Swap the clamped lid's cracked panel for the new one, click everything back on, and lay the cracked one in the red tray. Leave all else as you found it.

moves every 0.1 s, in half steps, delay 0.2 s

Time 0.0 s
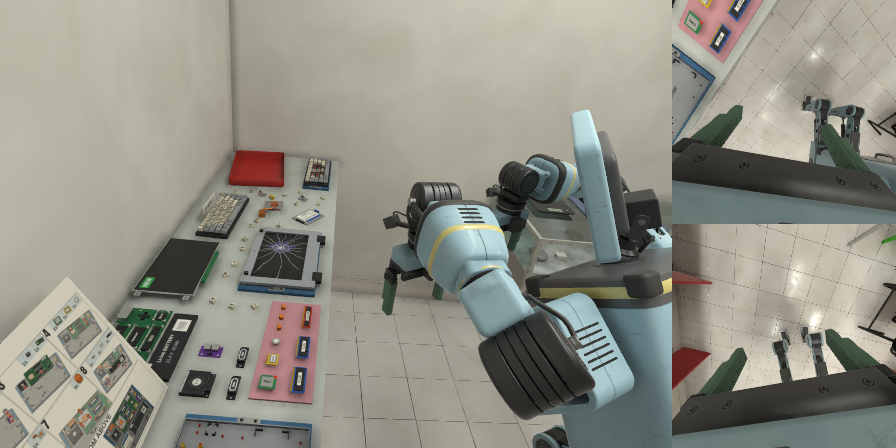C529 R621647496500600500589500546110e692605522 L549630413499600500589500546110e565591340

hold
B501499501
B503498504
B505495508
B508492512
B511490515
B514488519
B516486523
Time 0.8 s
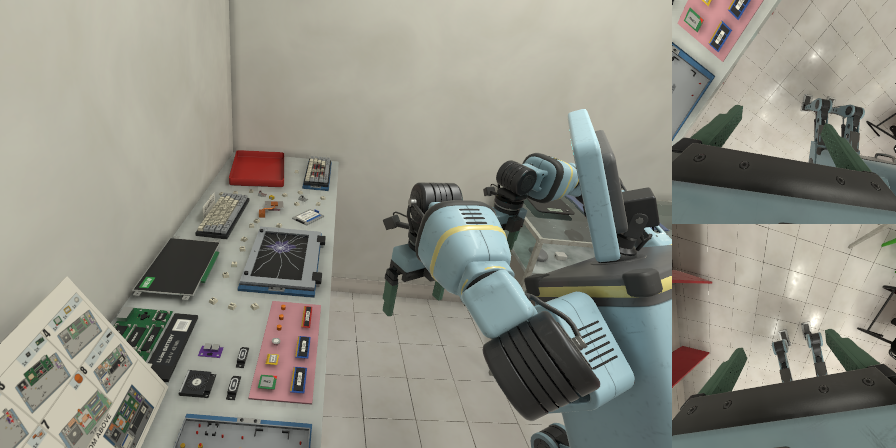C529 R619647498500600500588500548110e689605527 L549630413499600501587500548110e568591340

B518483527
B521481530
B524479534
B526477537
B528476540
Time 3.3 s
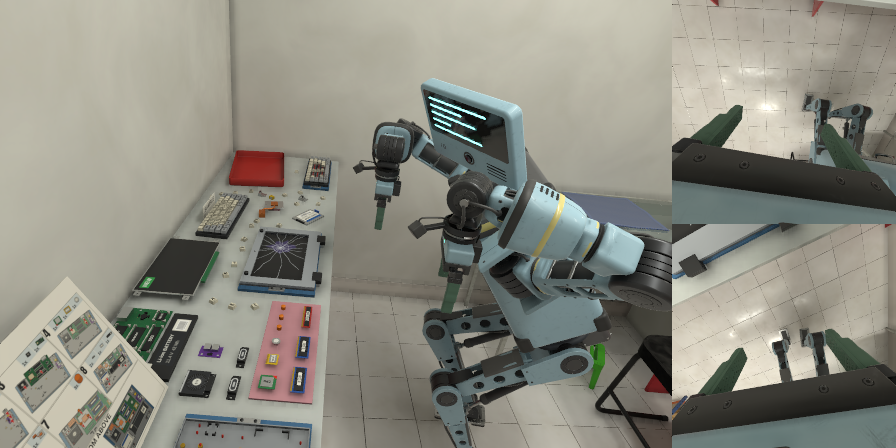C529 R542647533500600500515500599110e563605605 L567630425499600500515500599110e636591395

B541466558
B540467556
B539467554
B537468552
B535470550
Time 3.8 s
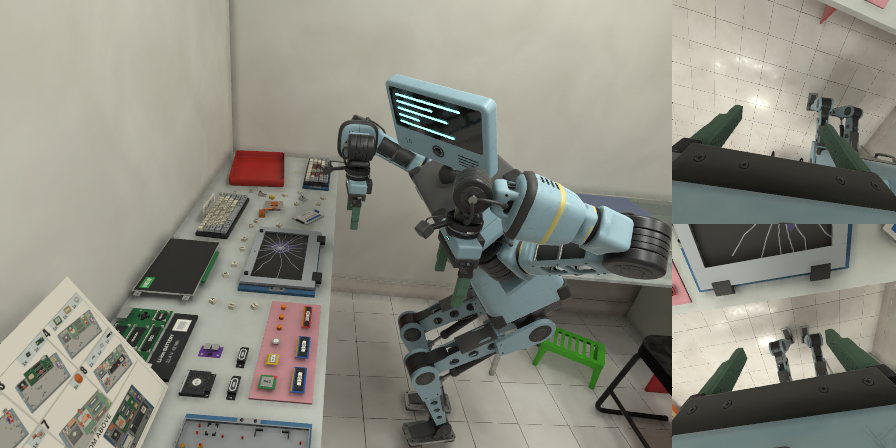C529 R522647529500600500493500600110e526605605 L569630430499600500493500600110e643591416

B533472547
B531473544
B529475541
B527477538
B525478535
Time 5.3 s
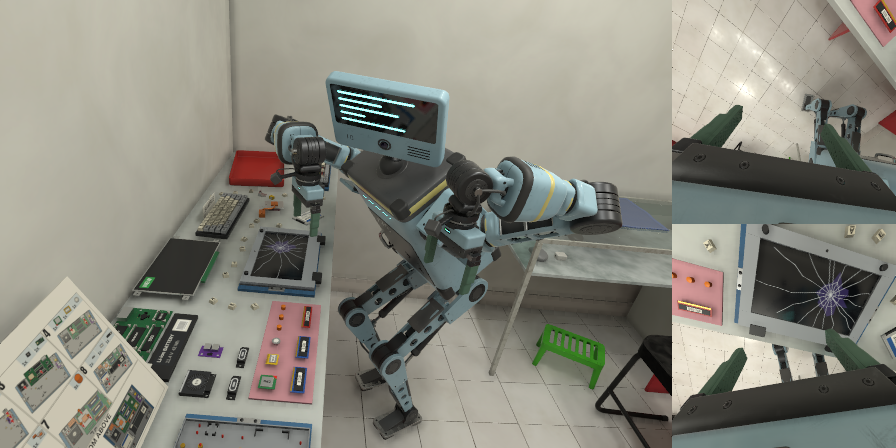C529 R489647514500600500457500590110e466605585 L570630439500600499457500590110e644591454

R510512519500508500460
R516526543500516500460
R523540567500522500460
R532550581500528500460
R536554590500532500500
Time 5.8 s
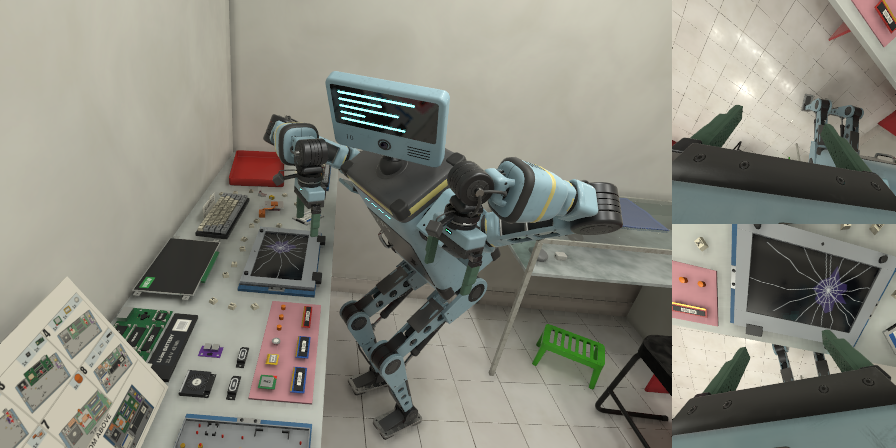C529 R492651520500600499464500593087e463606592 L570630439500600499457500590110e644591453

R536554590501534498500e486508565
R534554589501532498500e490508561
R532550583503530499500e491508554
R526540566503524499500e494508540
R518528546500518500500e498504529
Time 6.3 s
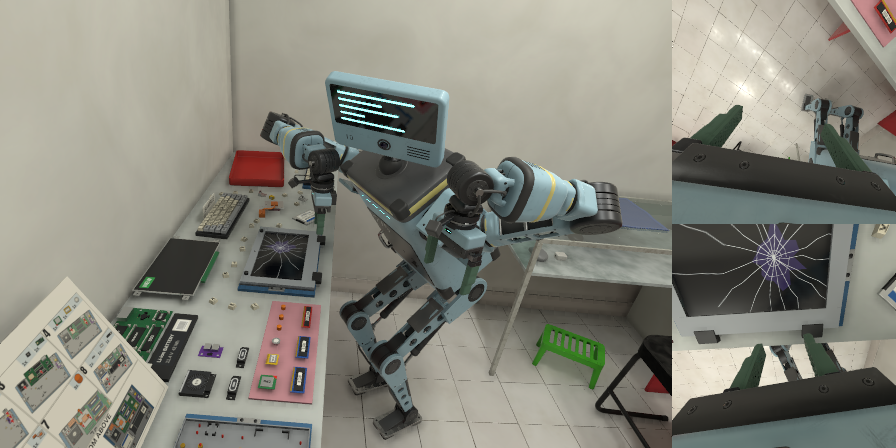C529 R501666543500600499492500600054e459609609 L570630439500600500457500590110e644591454

R510514524
hold
R500500500
hold
hold
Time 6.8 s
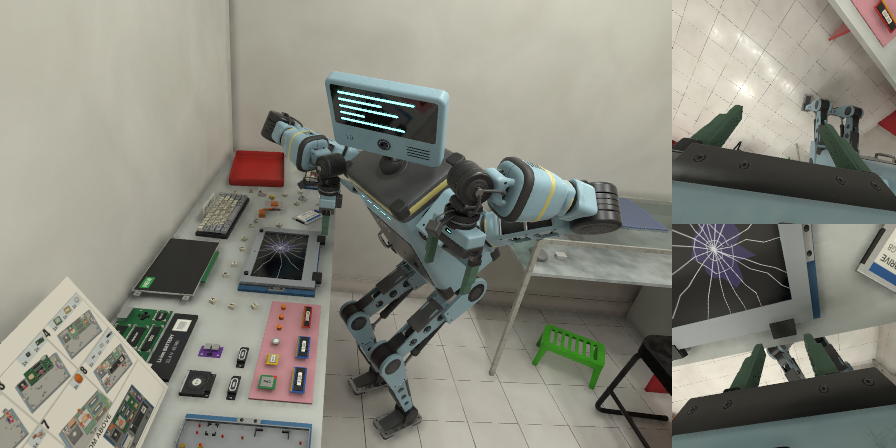C529 R505671552499600500503500600054e459609613 L570630439500600499457500590110e644591454

hold
L499504497502500501500
L497508496504498502500
L497512494504498505500e505522482
L497516494506498506500e506532476
L495522493508496506500e504536472
L490526493511496506500e501538469
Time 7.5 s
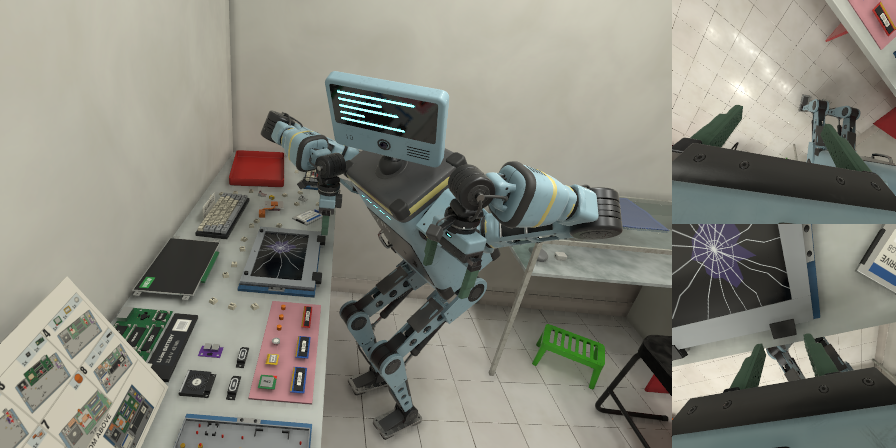C529 R505671552500600500503500600054e459609612 L570632438497600502456497590110e645593452

L486530492512498507500e498544465
L483534493512498507500e496552461
L478538495512498507500e490556459
L472542496514498508500e485562456
L465544502514500508500e479564455
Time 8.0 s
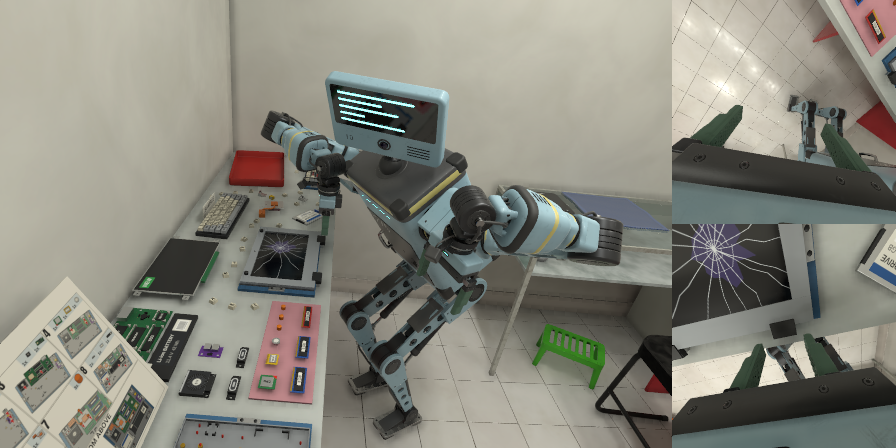C529 R505671552500600500503500600054e459609612 L566641436490599514454483587110e644607441

L460544506515502506500e471568453
L455544512515504506500e458568452
L448544517514504503500e450566453
L441542525512506502500e441562454
L436540531512508502500e432560457
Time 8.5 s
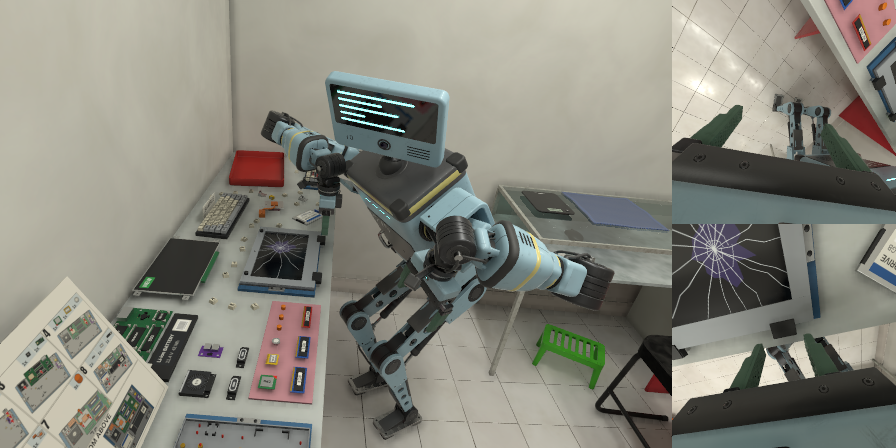C529 R505671552500600500503500600054e459609613 L556652438486595526456470585110e638622430

L432538538511510501500e425558462
Re500502500 L431534544507512499500e416552466
L431528552504514500500e410544472
L430524558503516499500e403532477
L434522564501516498500e402524484
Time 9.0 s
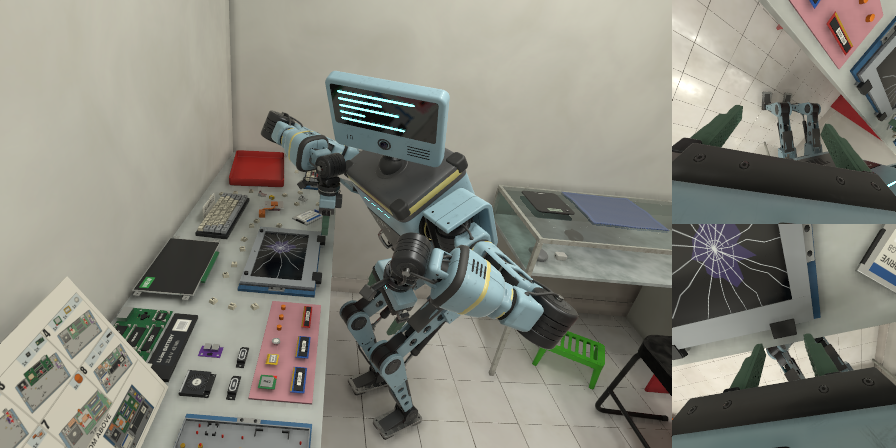C529 R505671552500600500503500600054e459609612 L538662448488592536464462585110e618638419

L434518567496516498500e397516490
L440514570494516499500e397510497
L446512571492516498500e395502505
L450510571489516499500e402492509
L456508569488516498500e404488514
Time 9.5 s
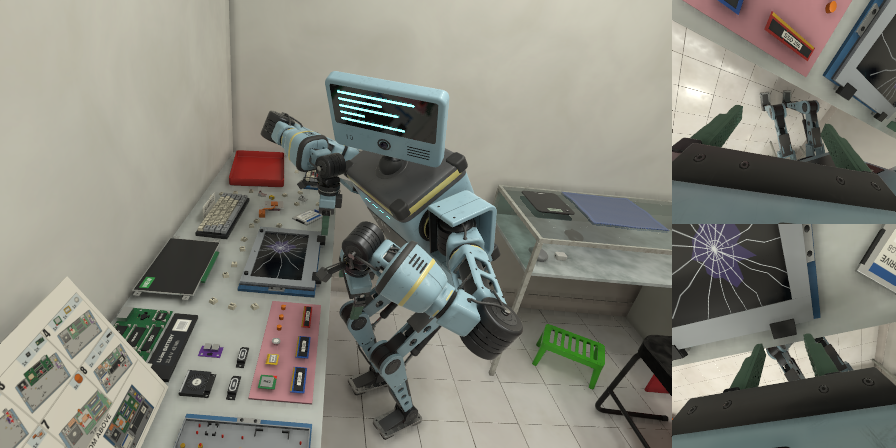C529 R505671552500600500503500600054e459609612 L519667467497594534478466591110e585644416

L462506566487516500500e410482520
L469506563484514500500e417478523
L472506560484514500500e422478526
L477506556484512500500e430472528
L481506549483510502500e439472529
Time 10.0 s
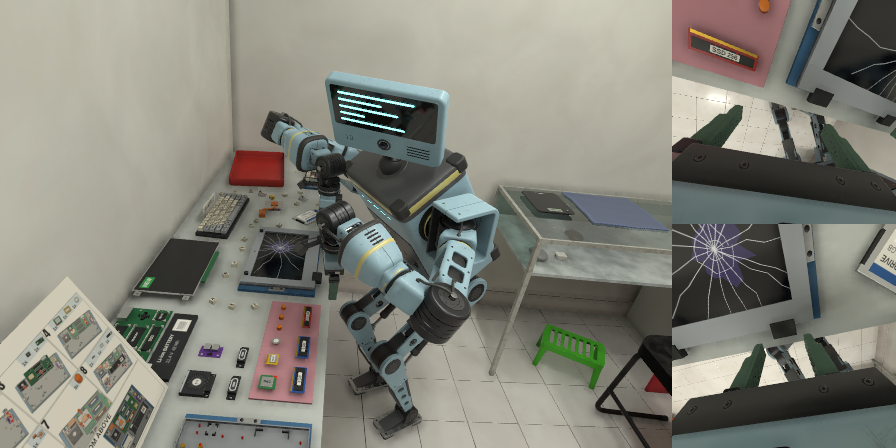C529 R505671552500600500503500600054e459609612 L509669485502598521492479597110e561639422

L485506544485510503500e445476530
L488506539487510502500e453478529
L490506531487508502500e461476527
L491504525487506502500e467480523
L493504521490504501500e473484520
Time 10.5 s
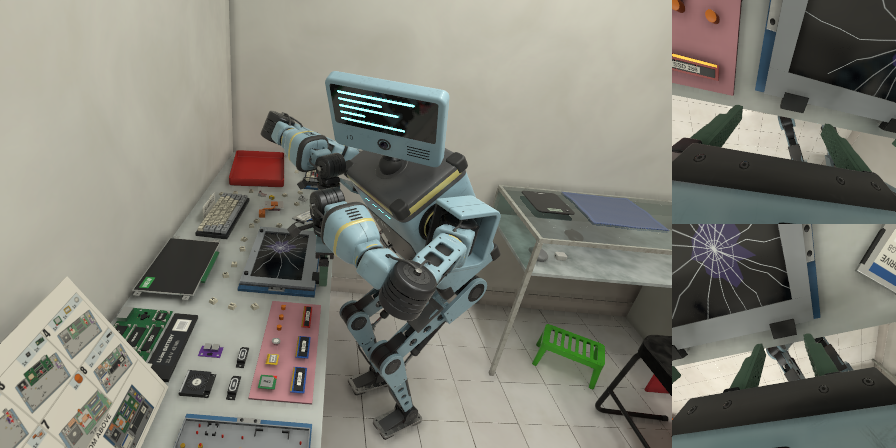C529 R505671552500600500503500600054e459609612 L505671496501600507500493600110e546632430

L496504516493504501500e481488515
L497502510495504502500e488490509
L499500506
hold
hold
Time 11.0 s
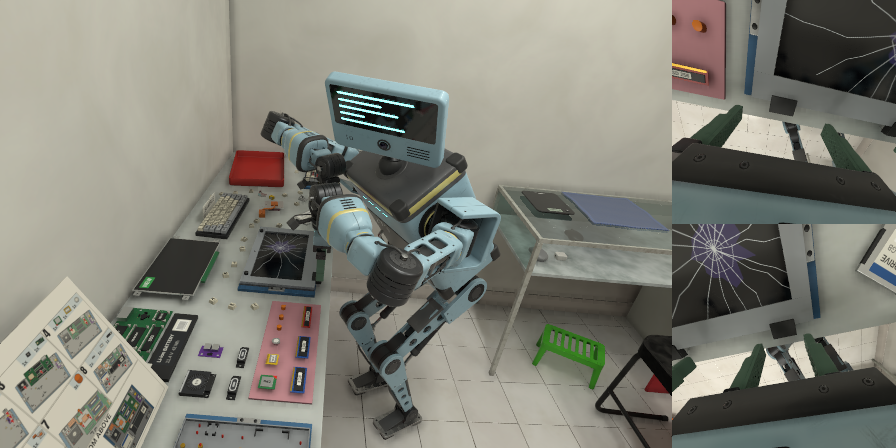C529 R505671552500600500503500600054e459609612 L504671500500600500504500600110e542629434

hold
R500516500 L499514497500500500460
R499534502 L500528496500500500460
R499542502 L501534494500500500460
R500538500500502500500 L500532496499500502466
R500532500 L501528498
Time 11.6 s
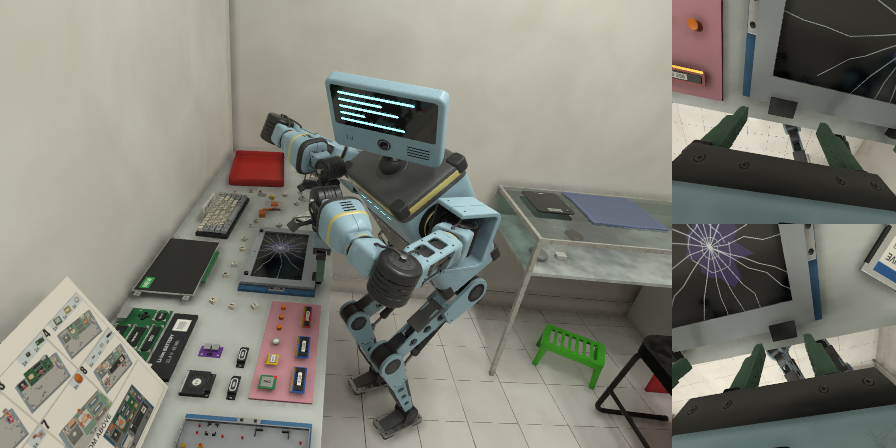C529 R505675552500600500503500600054e458613612 L504675500500600500504500600081e542632433

R500524500 L501524498
R502514501
L500504500
R500500500
hold
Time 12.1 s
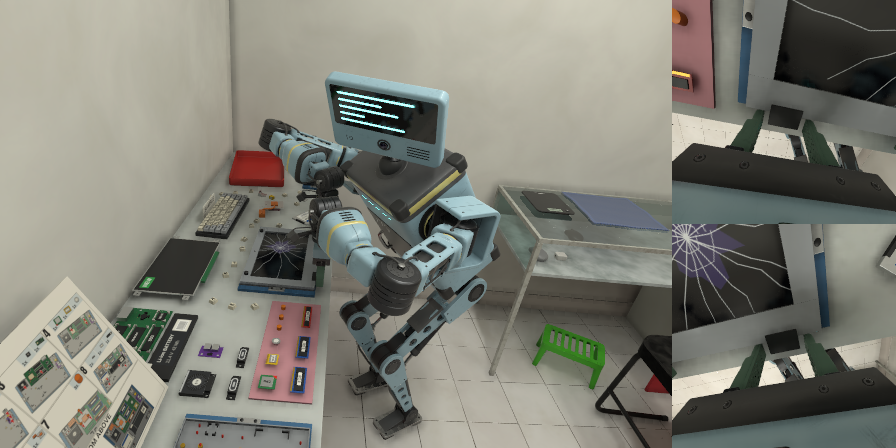C529 R505682552500600500504500600054e457616610 L504681499500600500504500600054e542635433

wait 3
R500500500500500500460 L500500500500500500460
R500500500500500500460 L500500500500500500460
R500500500500500500460 L500500500500500500460
R500500500500500500460 L499500502503500499460
hold
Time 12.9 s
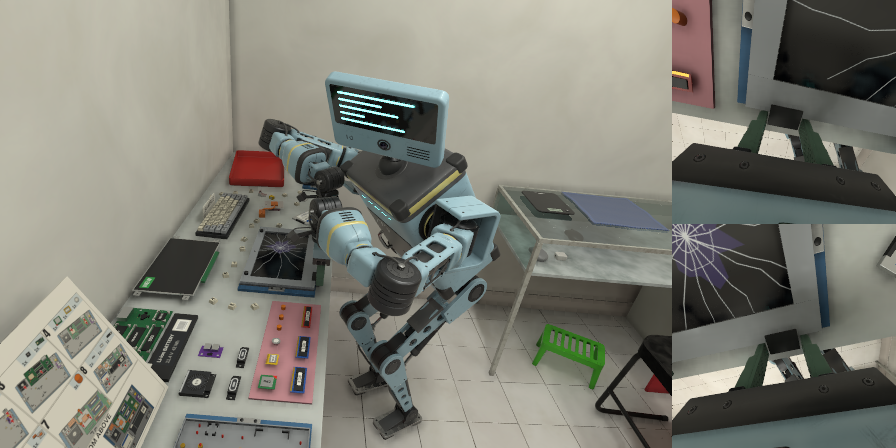C529 R505682552500600500504500600040e457616610 L504681499499600499504501600039e542635433

hold
R500488500 L500488500500500500500
R500466500 L500466500
R487452507e509470525 L486454497
R470464518 L460464490
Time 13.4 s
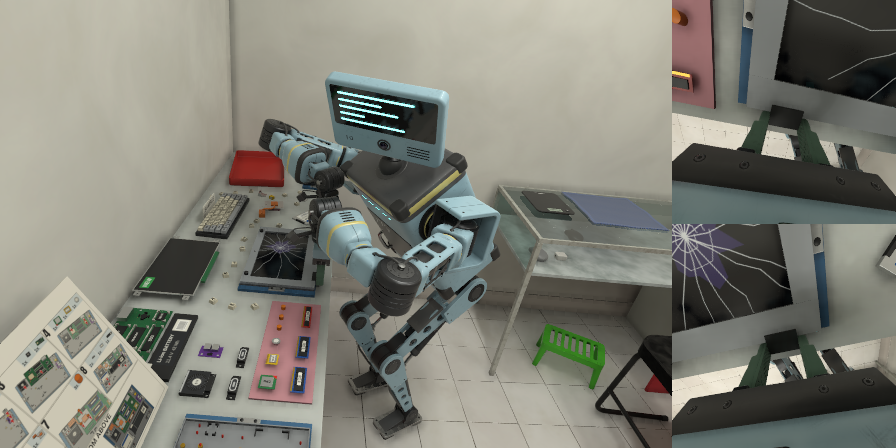C529 R505680552500600500504500600039e457614611 L504679499500600500504500600039e542633433

R447480531 L431480485
R429492544 L411494484
R420498548 L401500481e465496531
R419500549 L399502480e462492536
R419500549 L399502477
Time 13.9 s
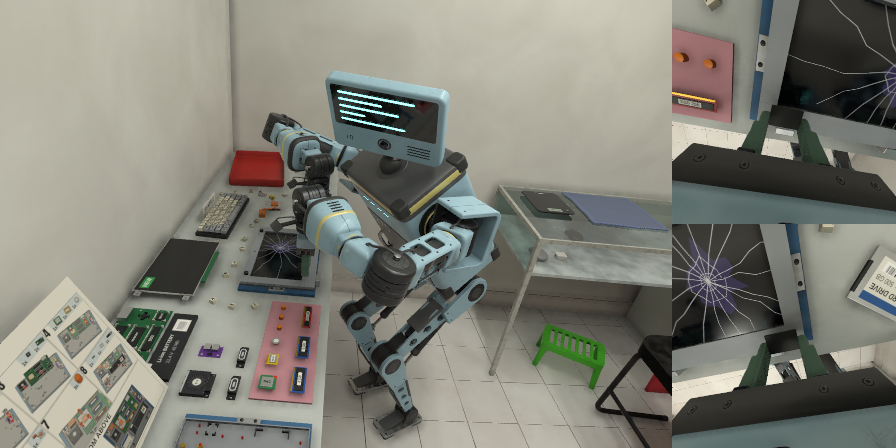C529 R492673560500600500504500600039e459616631 L488673496501600500504500600039e536631438

R417500549 L399502477
R417500549 L398502479
R419500549e525516559 L399500480
R423510547 L402508479
R433524541 L410522481
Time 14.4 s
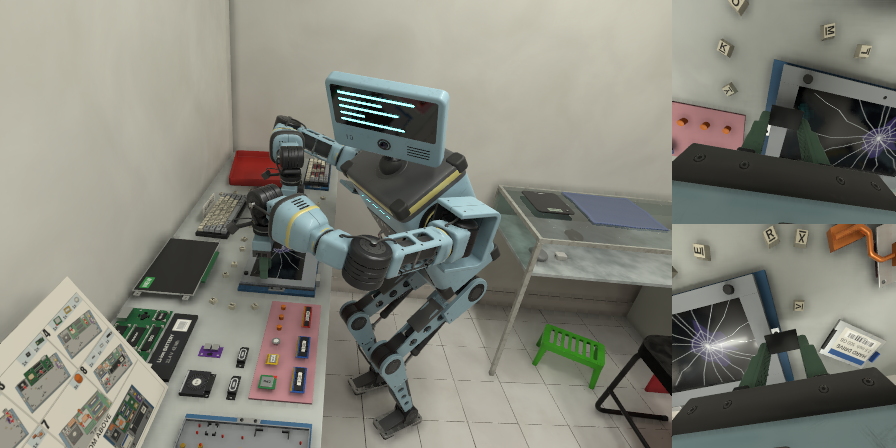C529 R472673572500600500504500600039e464622648 L464673491501600501504499600039e527631448

R450538530 L432538486
R474546515 L461548493
R491542504 L484546496
R500534500 L496538498e504512497
R501522498 L500524500499500502500
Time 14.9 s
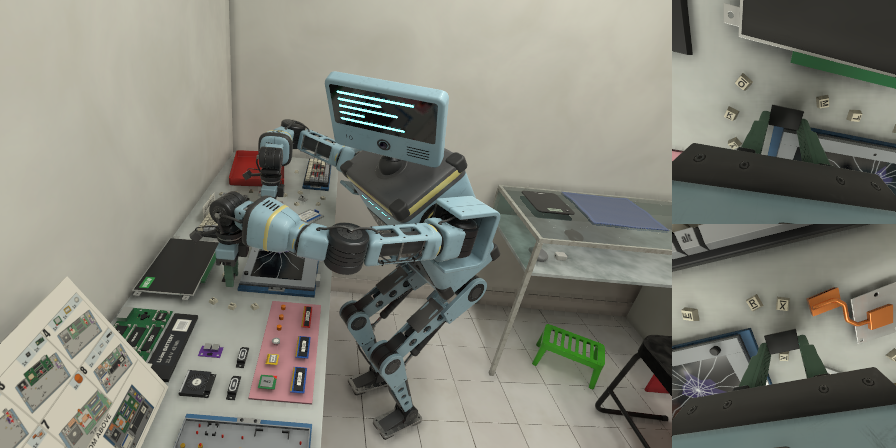C529 R457682582500600500504500600039e468629657 L444681487500600501504499600039e517635464

hold
R500504500
hold
hold
hold
R500504500500500500510 L502508501498500499510
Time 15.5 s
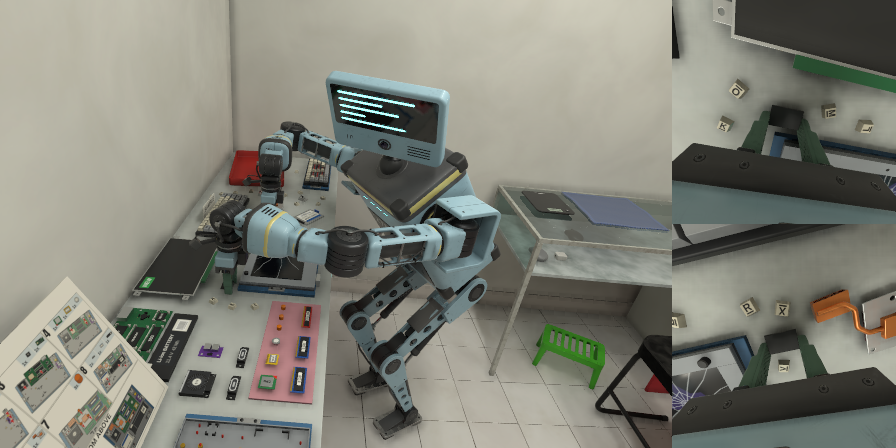C529 R457685582499600500504500600039e467630657 L443684487499600500504500600039e517635464

R500504500500500500509 L502508501498500499509
hold
hold
R500490500 L500494500
R500474500 L498478499
R497460485 L502460505
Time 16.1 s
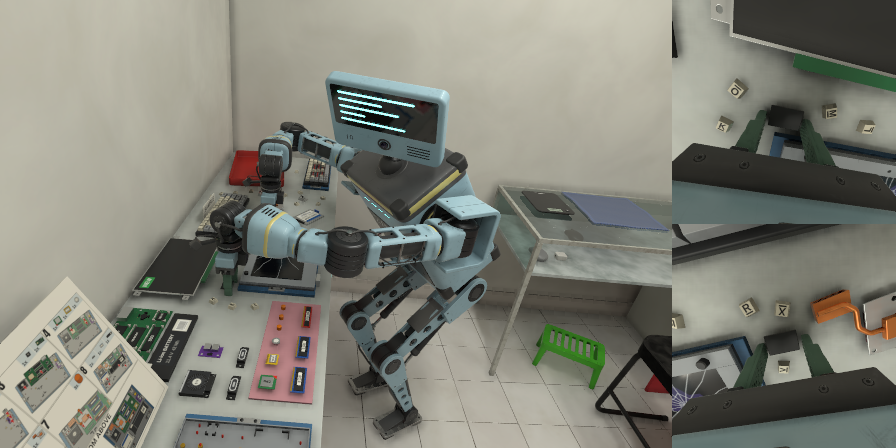C529 R457686582499600500504500600048e467630657 L444685487499600500504500600048e517635464

R494454460 L510452515
R490466431e469472436 L523462526
R486484408e462472409 L534482539
R484500407e466484411 L537498540
R489512428e476496430 L527508530
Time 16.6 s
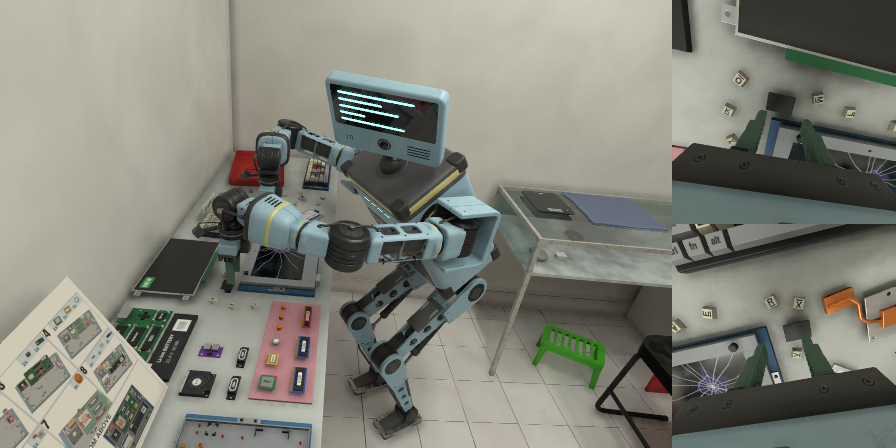C529 R456677574500600500504500600048e464625649 L446676490499600500504500600048e518631463

R493520458 L516518517
R498522483 L507522508
R499518497 L502518501
R500508500 L500508500
hold
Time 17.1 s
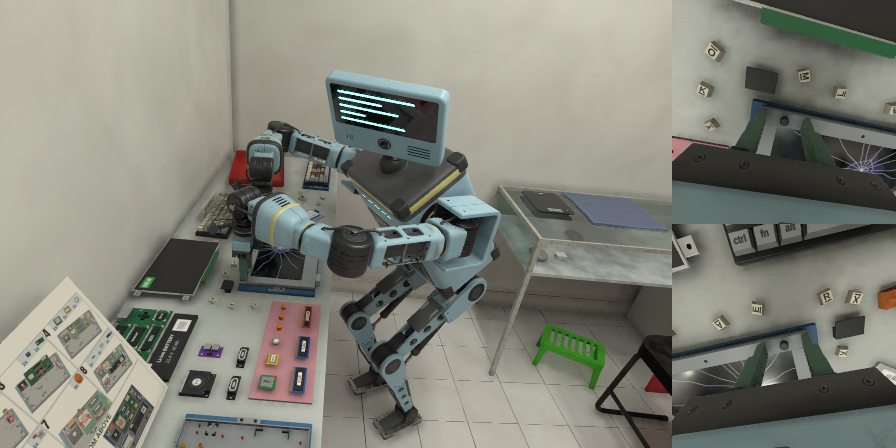C529 R453680558500600501504499600048e458624633 L452679497500600499504501600048e519633460

hold
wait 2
R500506500501500498460 L498506499500500500460
R500506500501500498460 L498506499500500500460
R499506502500500500460 L500506500500500500460
R500506504500500500472 L500506500501500498466
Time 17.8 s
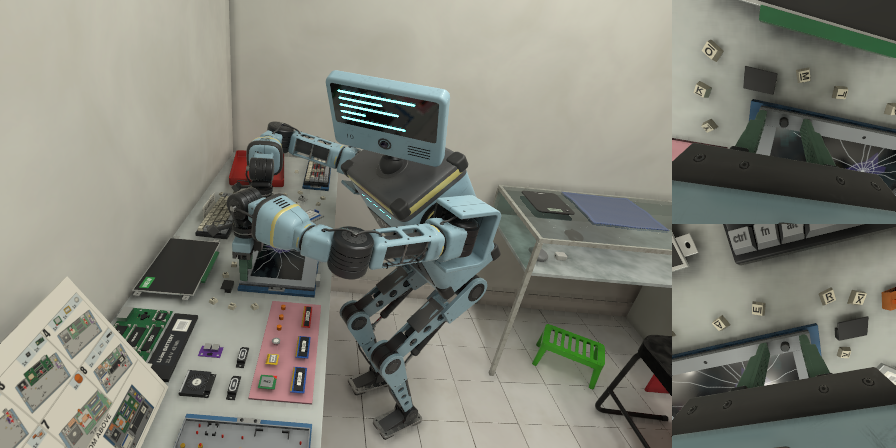C529 R453680557500600500504500600036e458624634 L452679497499600500504500600041e519633460

hold
L498506499500500500500
R500494500 L498494499
R500472500 L498472499
R485458510 L483460507
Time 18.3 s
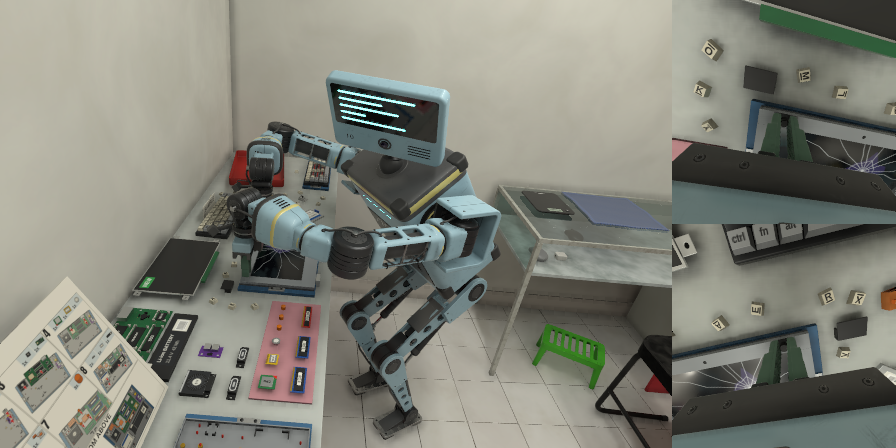C529 R453680558500600500504500600011e458624634 L452679497499600500503500600010e519633460

R457458529 L458460523
R452502535 L454500527
R468546521 L471544516
R488558505e495518504 L490556501
R499544497 L500542500e499516497
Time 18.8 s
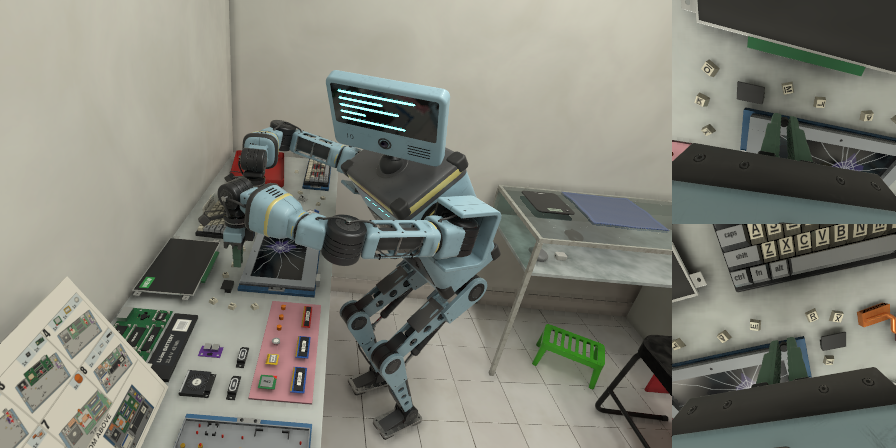C529 R446677563500600500504500600011e459624638 L445675501500600500503500600010e515631469

R502524501 L500522500
R501510503 L500508500
L500504500
R500504500
hold
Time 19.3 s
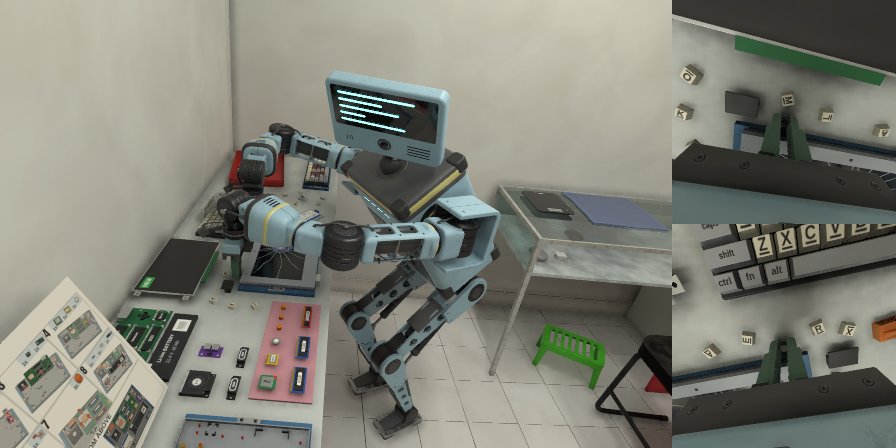C529 R445684563500600500504500600011e459627638 L445683501499600500503500600010e515635469

hold
R500504500500500500513 L500504500500500500527
hold
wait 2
L502498501
hold
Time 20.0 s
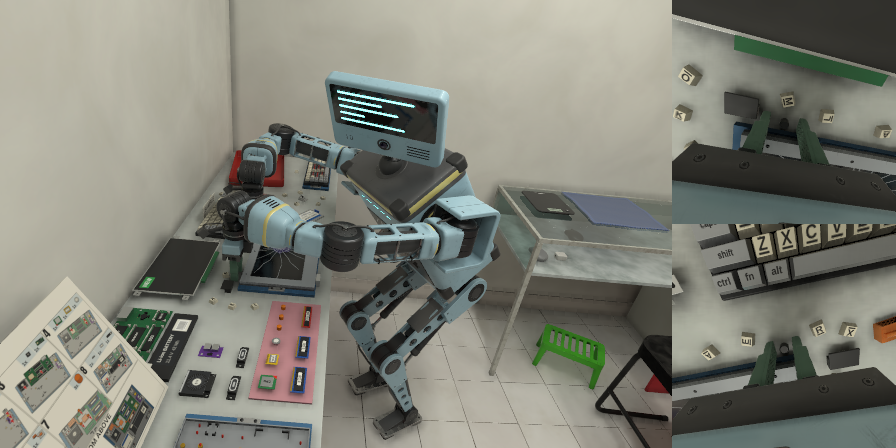C529 R445685563500600500504500600024e459627638 L445684501499600500503500600037e515635469

R500492500 L500492500
R500476500 L500478500
R503454504 L507466499
R506432510 L522464493
R509436516500492500500 L540474485
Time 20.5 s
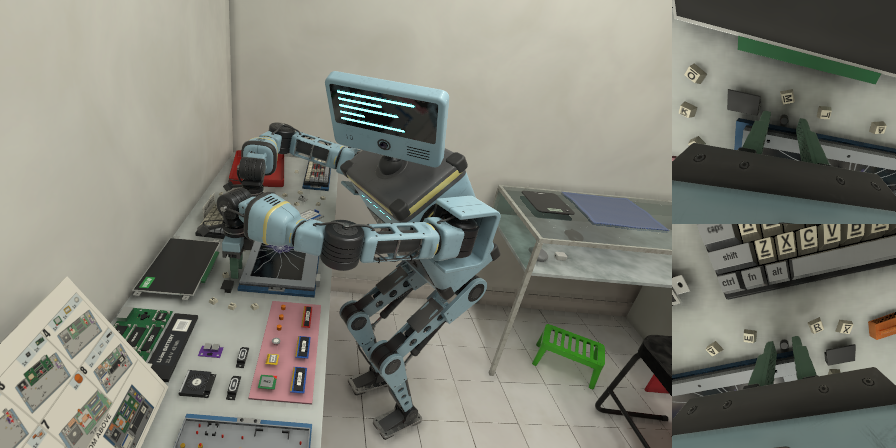C529 R445680563500600500504500600024e459625639 L445679501499600500503500600037e515633468

R512460520502478501500 L559488479
R514484521503466499500 L571498474
R512494520501462498500e509496521 L573500474e540500433
R513498523500462500500 L572500475e542498439
R515500526500462500500 L571500477501500498500e540500447
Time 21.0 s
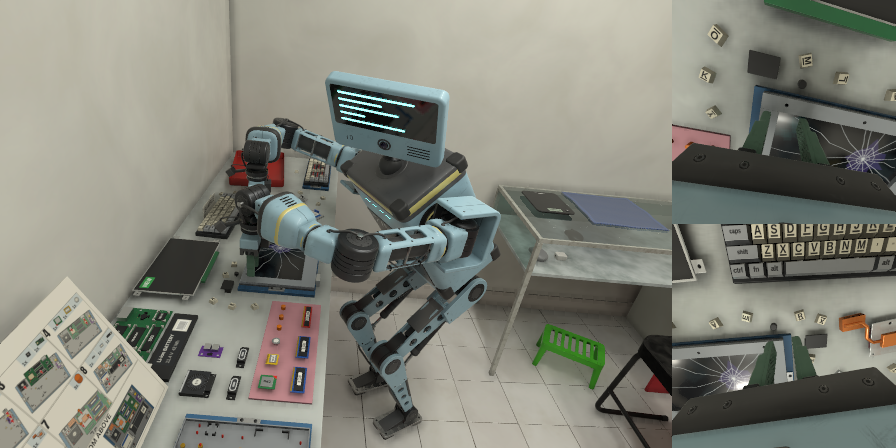C529 R448670568500600500486500599024e461622642 L459676496499600500503500600037e522632456

R516502529500462500500 L561504480e534504457
R516500529500462500500 L542508486
R515502526501468498500 L525518491
R512502520501476498500 L511524497
R508502511500486500500 L503522499
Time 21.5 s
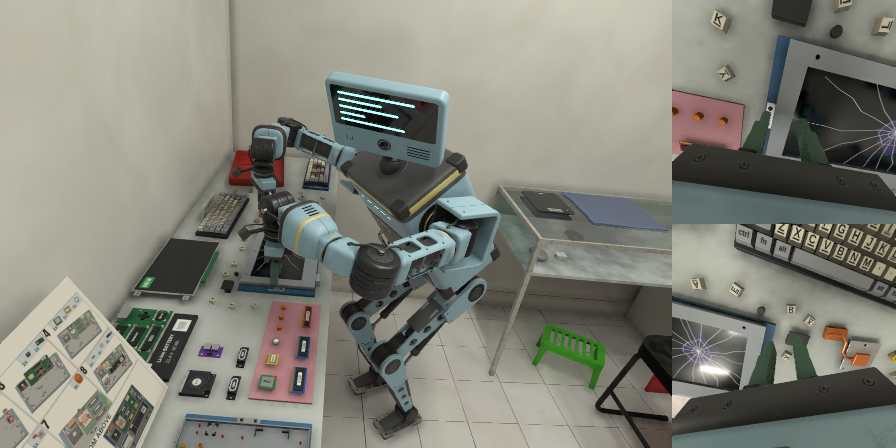C529 R453670576500600500450500587024e465624651 L474678491499600500503500600037e533633441

R503500504500494500500
hold
R500500500
hold
hold
hold
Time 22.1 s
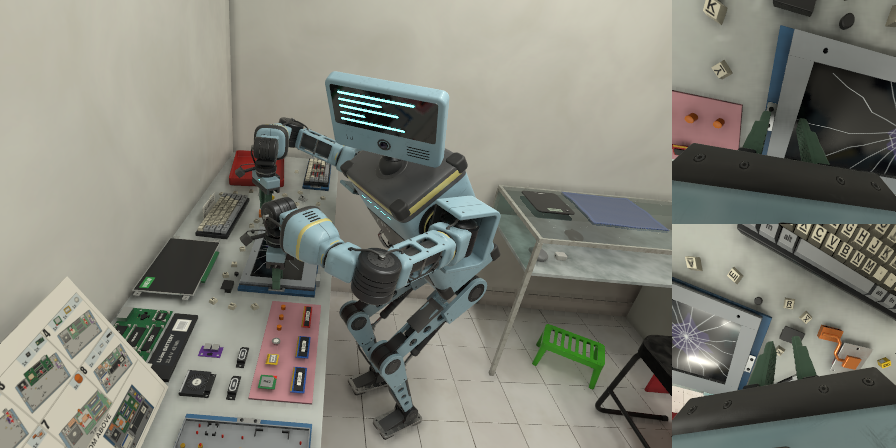C529 R454670577500600500444500583024e465624652 L475680491499600500503500600037e533635441

hold
L500500500500500500462
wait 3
L500494500
L500484500
L500470500
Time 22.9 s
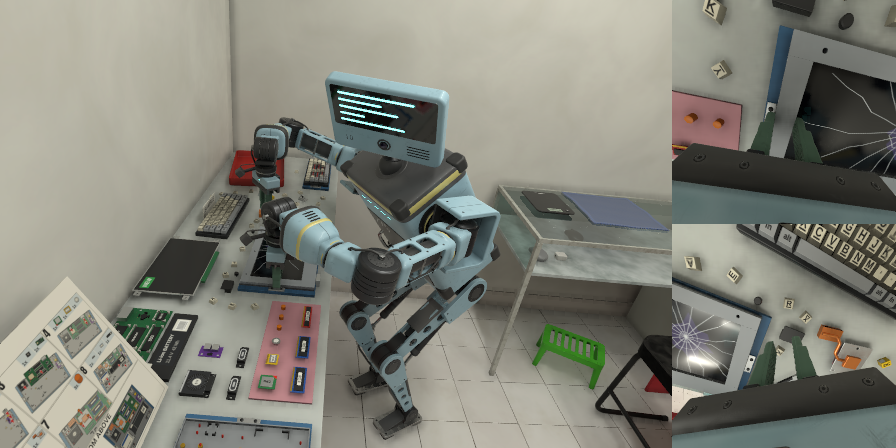C529 R454670577500600500444500583024e465624652 L475680491499600500503500600026e533635441

L500460500
L500454496
L501442482
L501446455e519470485
L504462425e533476472
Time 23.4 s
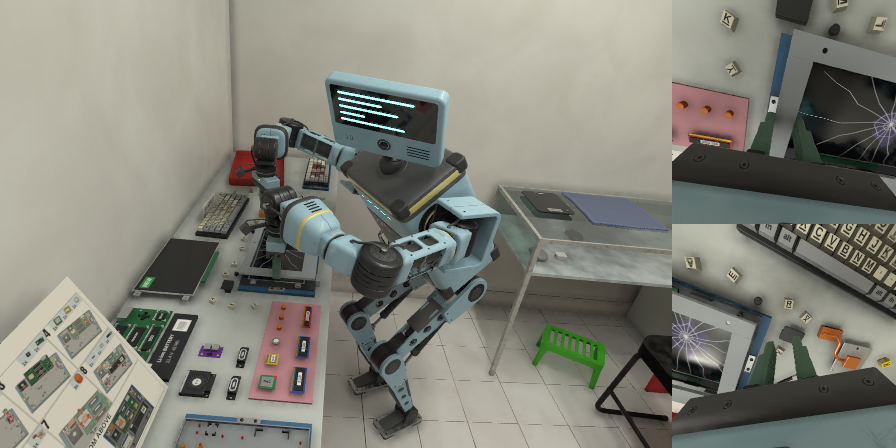C529 R454670577500600500444500583024e465624652 L475671490499600500503500600026e533631441

L506476401
L508484393
L510488392
L516492395
R502502496500492500500 L520494395498494499500
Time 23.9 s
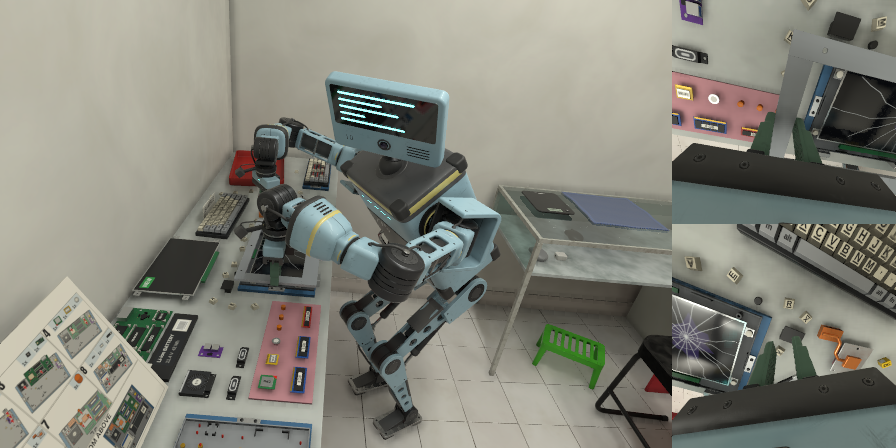C529 R454670577500600500444500583024e465624652 L476662467499600500504500600026e542627434

R504504488500478500500 L523496394498484499500e544494474
R507508483500468500500 L525496395500480500500
R508510481500464500500 L528496397500482500500
R509510482500464500500 L530498398500484500500
R508508481500464500500 L529496395500484500500
